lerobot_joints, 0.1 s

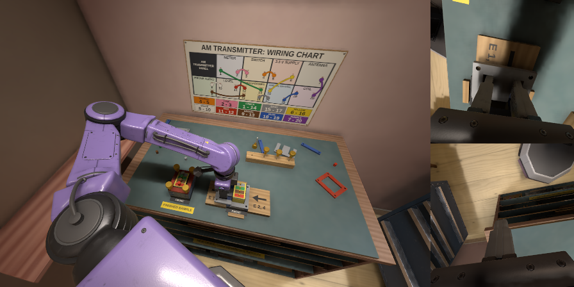R joints 152 90 36 131 -45 -118 56, 371 -340 201, 0 0 -100, -42 91 0, 0. L joints 92 62 69 129 -76 -86 27, 382 195 61, 2 -4 -100, 91 41 0, 31. Torso joints 767. Base. Head 36 48. Camera 115 46 667, 54 39 -74, 58 -81 0
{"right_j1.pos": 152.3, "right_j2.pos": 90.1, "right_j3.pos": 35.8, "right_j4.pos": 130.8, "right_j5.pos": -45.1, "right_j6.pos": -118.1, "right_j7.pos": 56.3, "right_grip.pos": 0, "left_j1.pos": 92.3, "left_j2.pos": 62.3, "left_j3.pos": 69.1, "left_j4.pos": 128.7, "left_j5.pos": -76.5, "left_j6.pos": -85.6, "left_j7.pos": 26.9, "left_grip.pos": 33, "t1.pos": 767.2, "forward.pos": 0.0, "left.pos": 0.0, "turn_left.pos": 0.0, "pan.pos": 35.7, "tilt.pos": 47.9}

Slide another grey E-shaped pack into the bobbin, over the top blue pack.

{"right_j1.pos": 152.3, "right_j2.pos": 90.2, "right_j3.pos": 35.8, "right_j4.pos": 130.8, "right_j5.pos": -45.1, "right_j6.pos": -118.2, "right_j7.pos": 56.3, "right_grip.pos": 0, "left_j1.pos": 92.4, "left_j2.pos": 59.5, "left_j3.pos": 69.3, "left_j4.pos": 127.4, "left_j5.pos": -76.1, "left_j6.pos": -85.3, "left_j7.pos": 28.3, "left_grip.pos": 0, "t1.pos": 767.3, "forward.pos": 0.0, "left.pos": 0.0, "turn_left.pos": 0.0, "pan.pos": 35.7, "tilt.pos": 47.9}
